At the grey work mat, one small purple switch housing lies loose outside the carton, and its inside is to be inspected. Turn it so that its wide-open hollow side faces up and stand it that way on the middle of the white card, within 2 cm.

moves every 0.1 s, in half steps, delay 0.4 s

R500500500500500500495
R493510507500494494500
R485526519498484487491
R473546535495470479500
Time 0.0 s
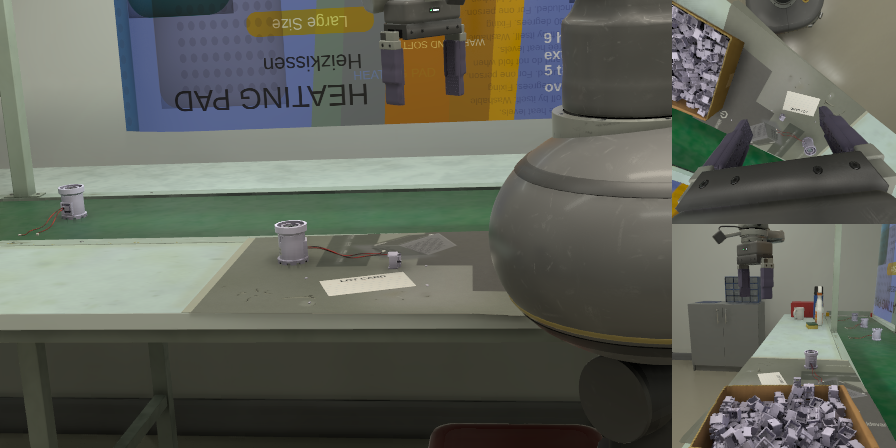C513 R531549624500600500418500442094e554425575

R464566549493460472495
R457580556490452467500
R453588560490450464495
R455590562487450464500
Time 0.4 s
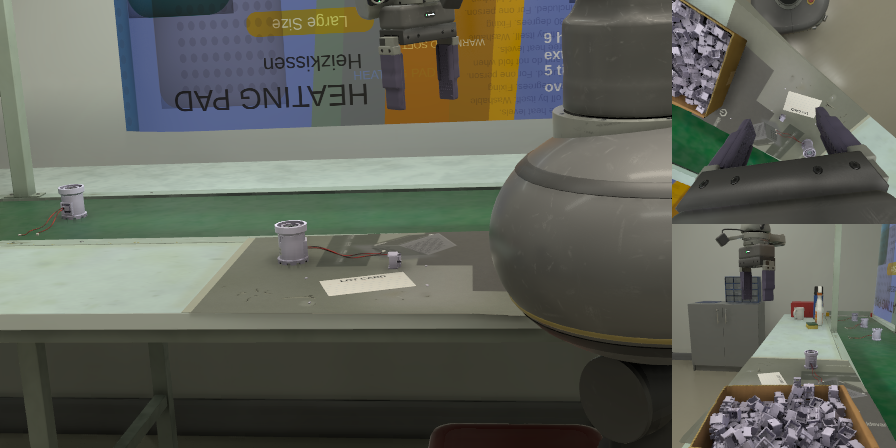C513 R529553627506600499424504436085e549429579

R458590559486452465495
R462588554483456468500
R466586550483460471496
R471582547483464474500
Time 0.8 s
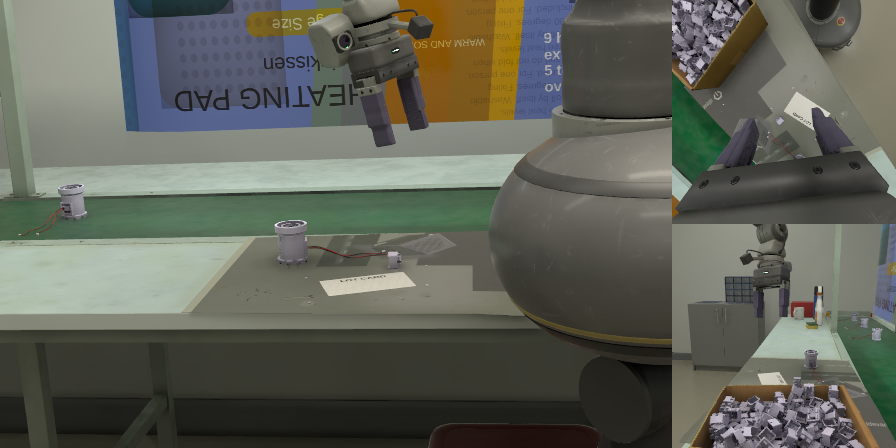C513 R522567637527596496446512416075e534448590

R475578542483468477495
R478574537483474480500
R482570532485478484495
R489566527488482486500
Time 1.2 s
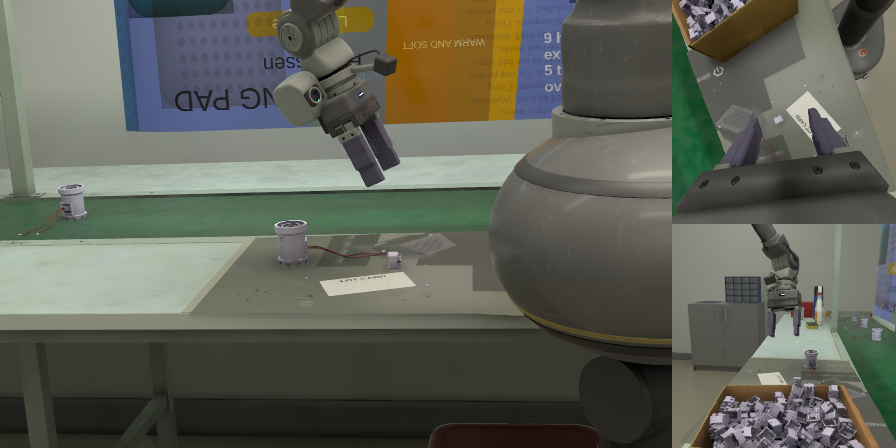C513 R516582646545589495470510405066e524472597

R493560523491484489500
R498554517494488492500
R501548511496492496500
R503542508
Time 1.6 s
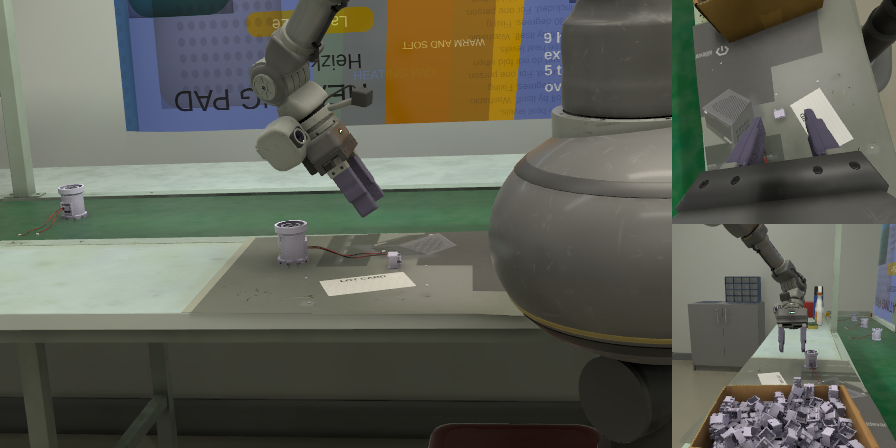C513 R512594651555583494485503401056e520496599

R506532505499498499500
R504522501
hold
hold
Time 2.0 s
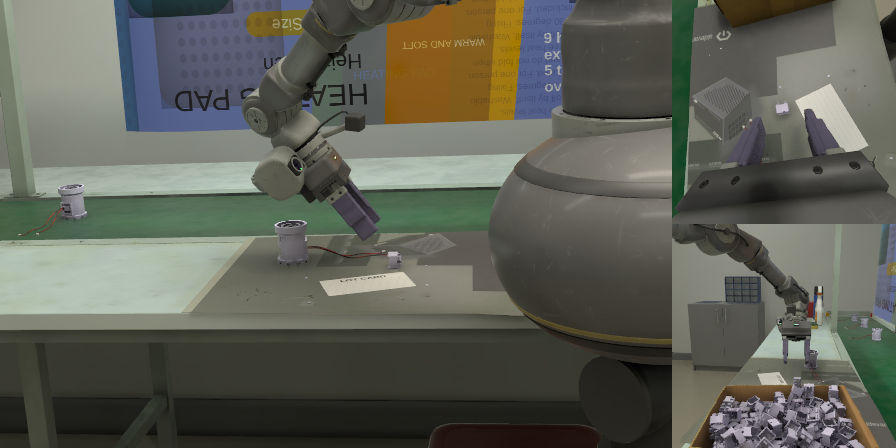C513 R512603654559581494490500400056e521512599

R500500500
hold
hold
R511512499500500500492
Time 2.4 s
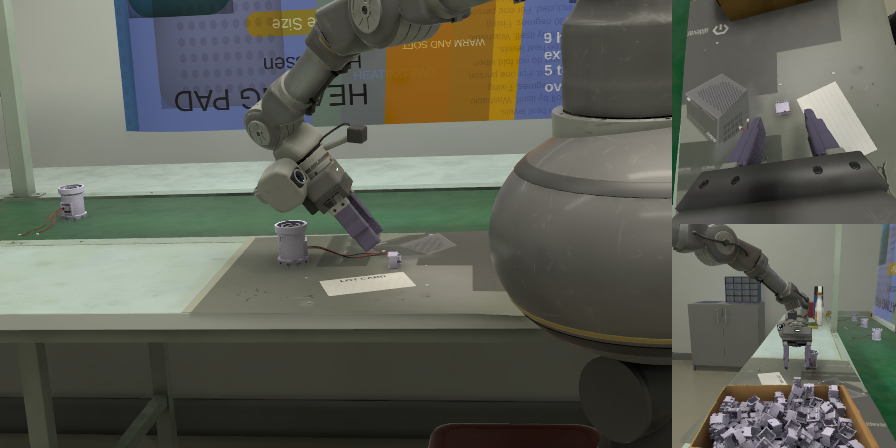C513 R512606654559581494491500400056e521516599

R520524499500500500483
R527534497
R527534497
R521528498
R514520499
hold
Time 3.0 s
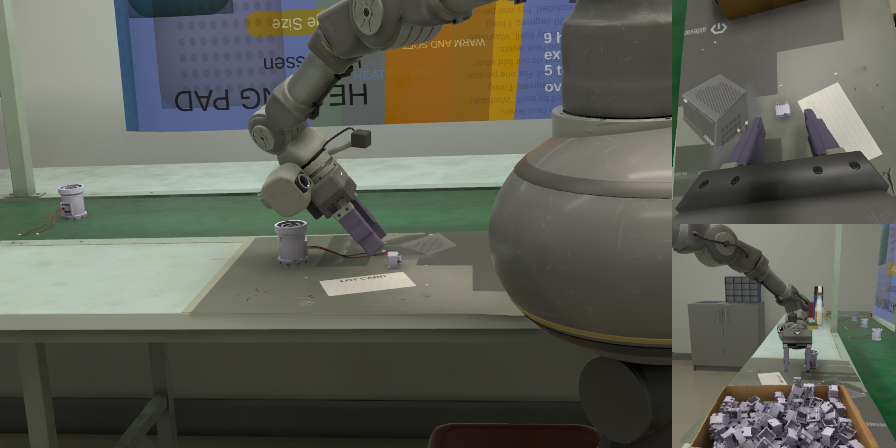C513 R515609654559580494490500400055e522517599

R504504498
hold
R501500499500500500479
R500500500
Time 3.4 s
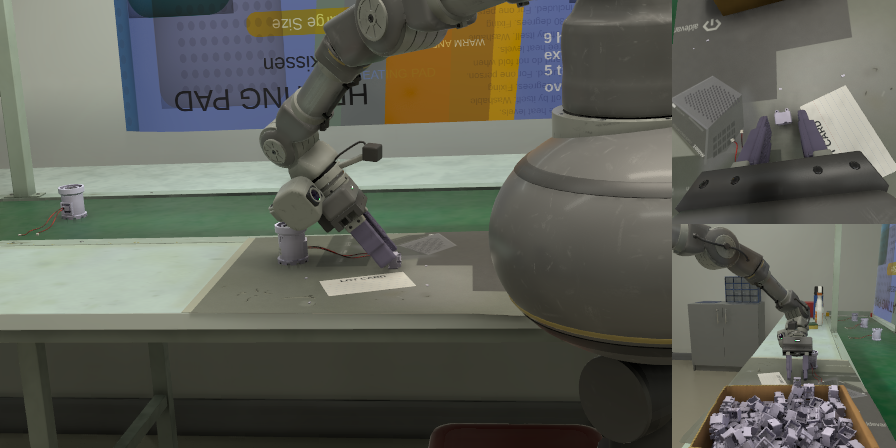C513 R518613654559580494490500400039e523519599

hold
hold
hold
hold
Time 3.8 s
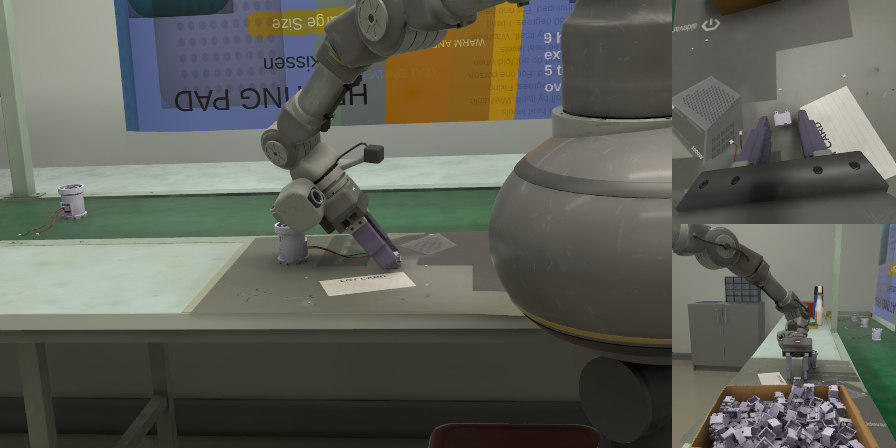C513 R518613654559580494491500400039e523519599

hold
hold
hold
hold
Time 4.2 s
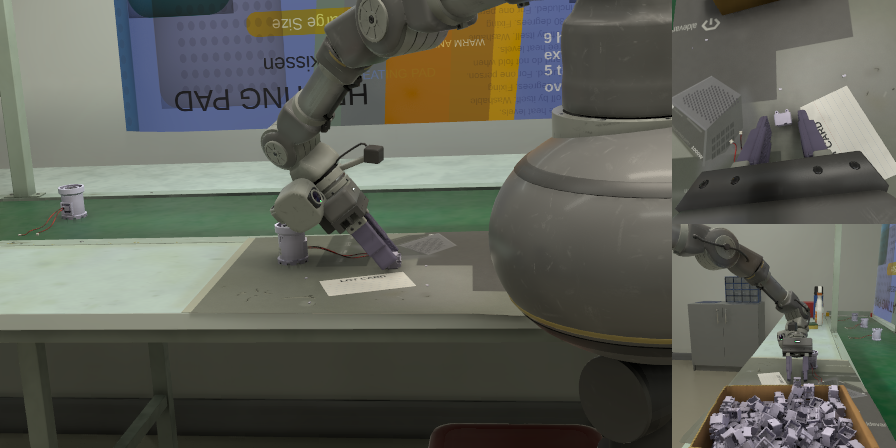C513 R518613654559580494491500400027e523519599

R500494500
R500486500
R500480500
R500474500
R500476500
hold
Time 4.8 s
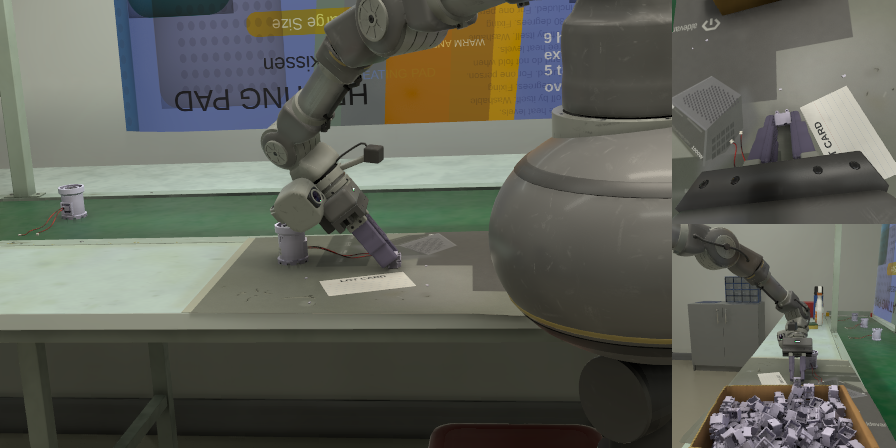C513 R518613654559580494491500400022e523518600

hold
hold
hold
R498490496492498512500
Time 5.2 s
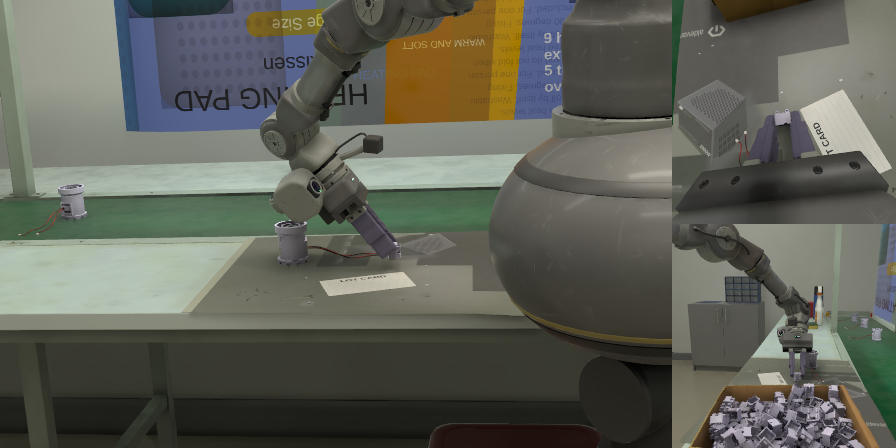C513 R518609654559581494491500400022e523513600

R495484490483494525500
R492480482473490545500
R490482475465486560500
R487486472462482568500
R486488471463480574500
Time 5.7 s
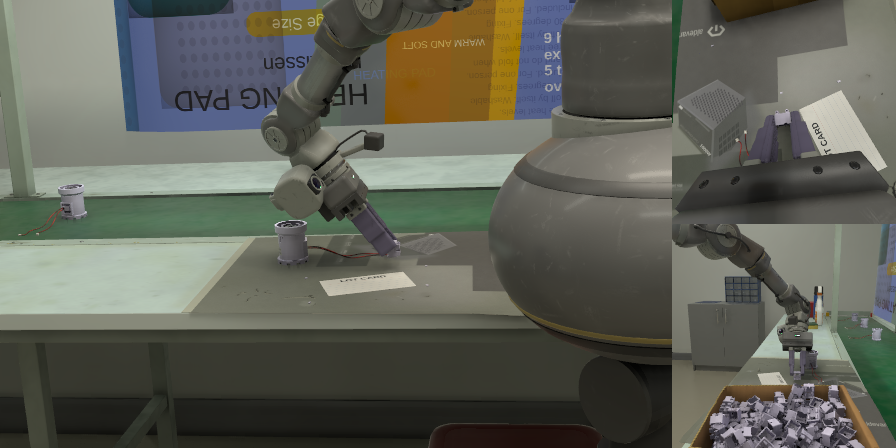C513 R518608653555583492492495400022e524509602

R484492472467480578500
R484494472471480579500
R484496472477480579500
R486498474481482577500
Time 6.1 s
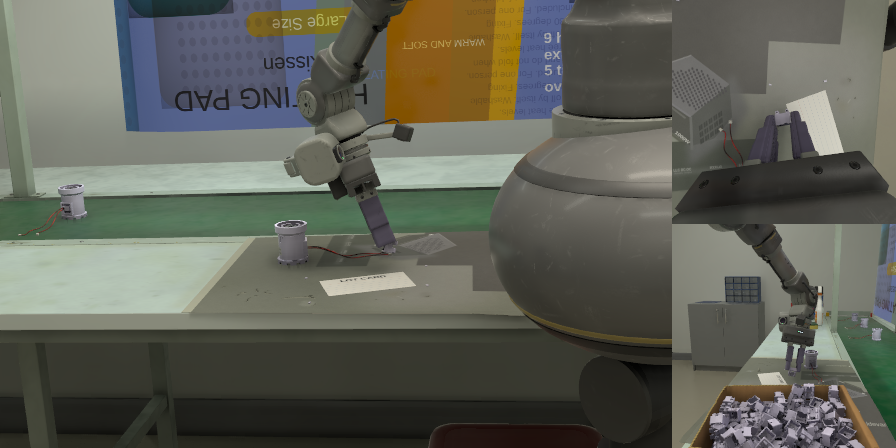C513 R516606649524594477508474404022e538494610

R486500474487484574500
R487502475491486570500
R488502478496490564500
R489504479497492560500
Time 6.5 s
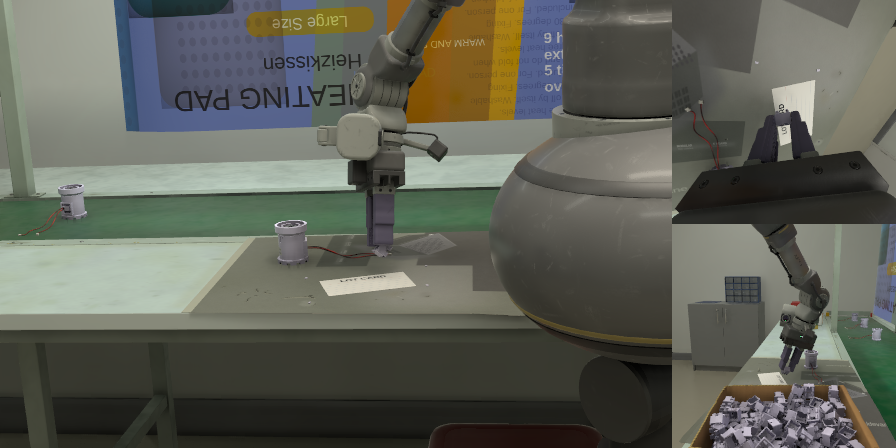C513 R513605644485592463533470410022e560493617

R491508481498494552500
R491510481500494548500
R489512482501496541500
R491512483502496534500
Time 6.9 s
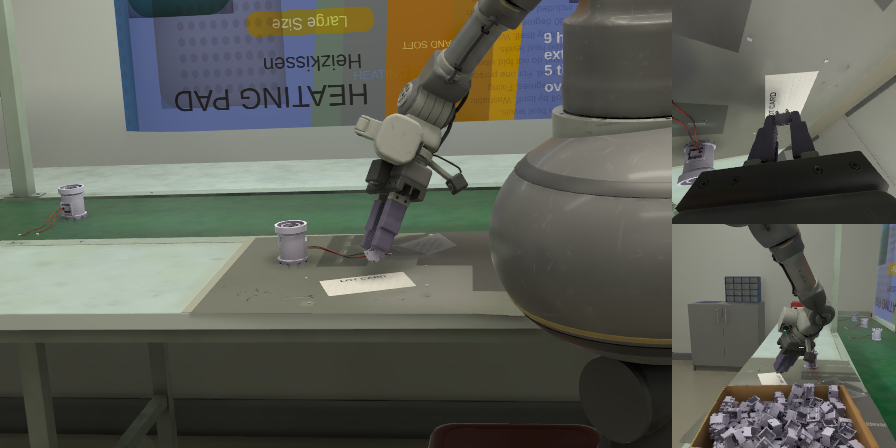C513 R511606640454578458549482414022e579502618

R492518485501498525500
R492522485502498518500
R495524487501500511500
R497522492
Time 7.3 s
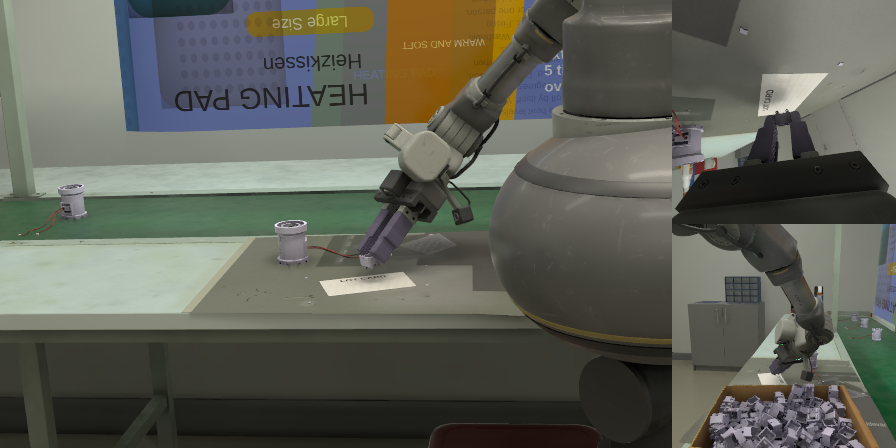C513 R510608637438564456554495416022e589514617

R498514496
hold
hold
hold
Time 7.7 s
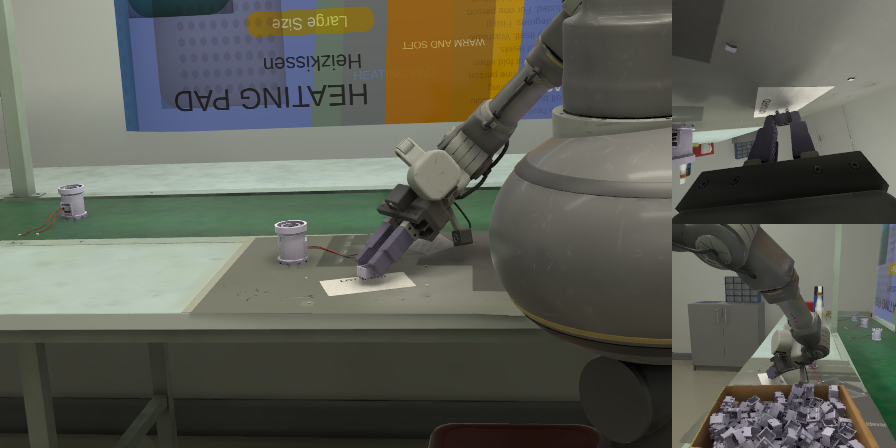C513 R509611635433559456555500417022e591519615

R500502500501500499518
hold
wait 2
R500502500500500500500
hold
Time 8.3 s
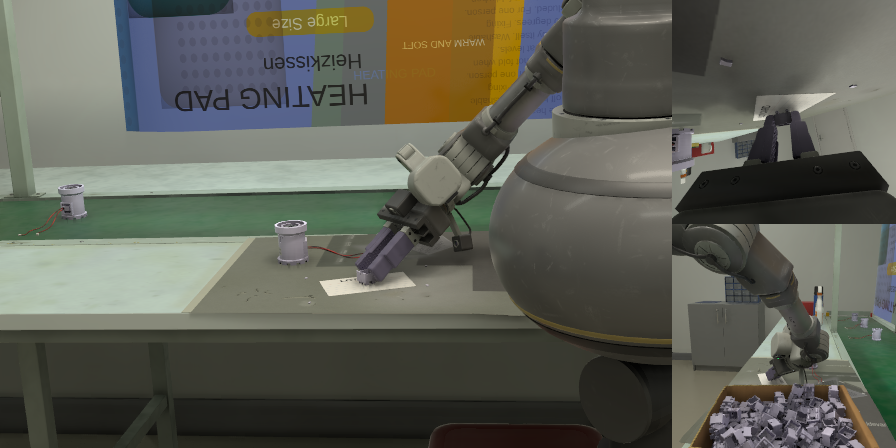C513 R509612635432559456555500416022e591521615

R506484503500500500514
R518462510
R528432517500500500509
R534406520
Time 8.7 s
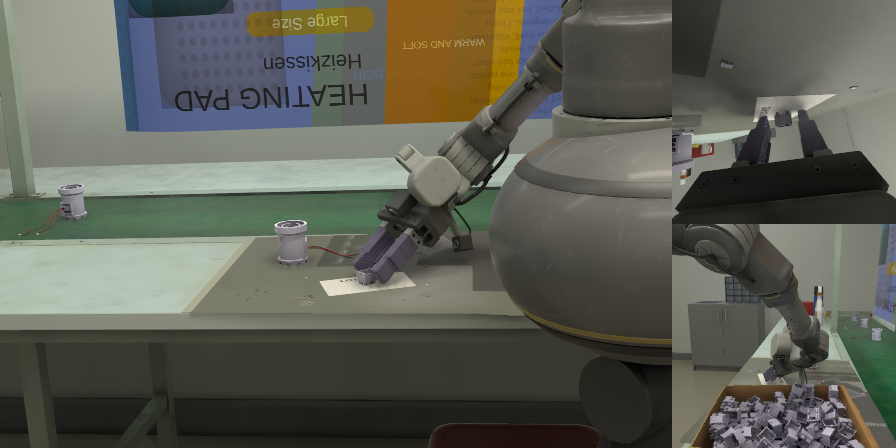C513 R509613635433559456555500416040e591521615

R531396520500500500503
R522400514
R515424508
R506456503
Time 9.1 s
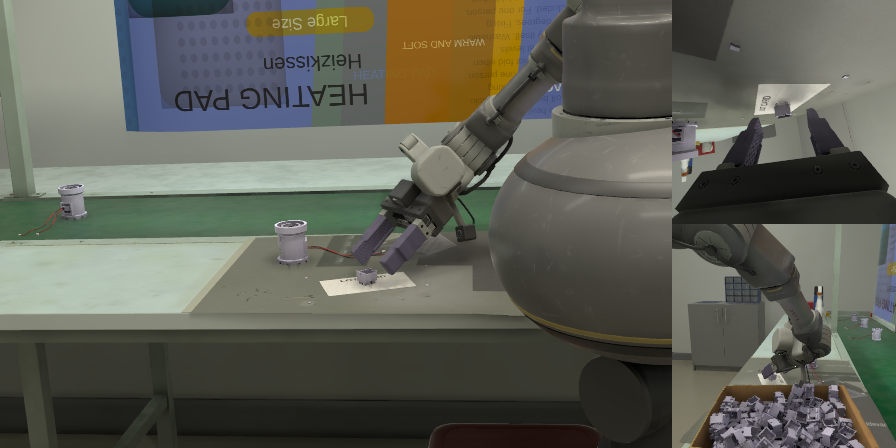C513 R512606637433559456555500416063e595513616

hold
hold
R500498500
hold
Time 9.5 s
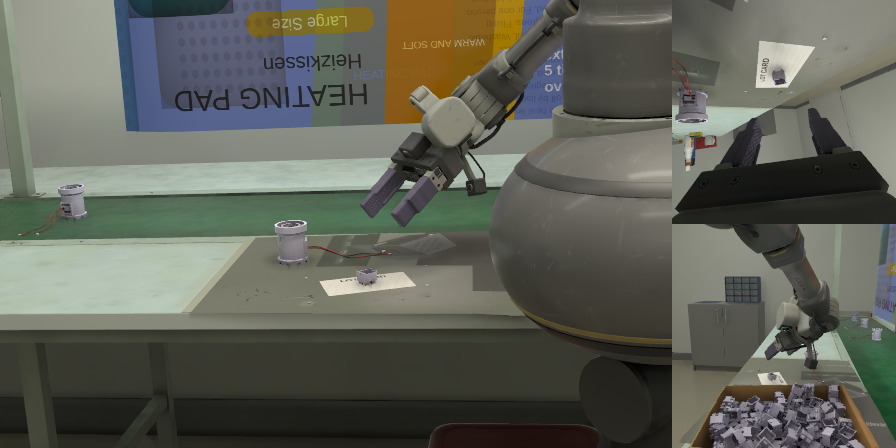C513 R515590639433560456555500416066e599502615

hold
hold
hold
hold
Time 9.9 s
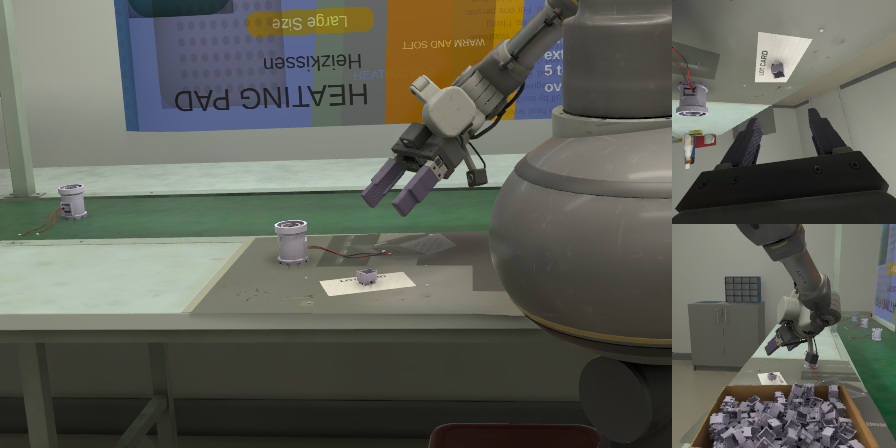C513 R515589639433559456555500416066e599502615

hold
hold
hold
hold
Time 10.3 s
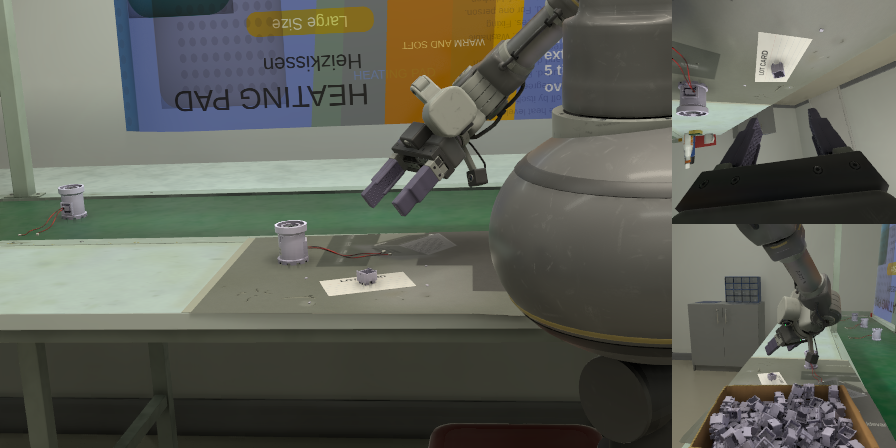C513 R515589639433559456555500416066e599502615

hold
hold
hold
hold
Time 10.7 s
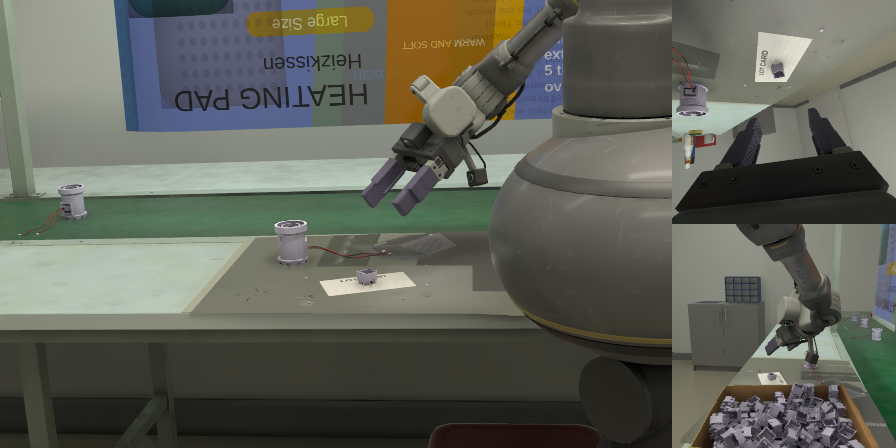C513 R515589639433559456555500416066e599502615

done
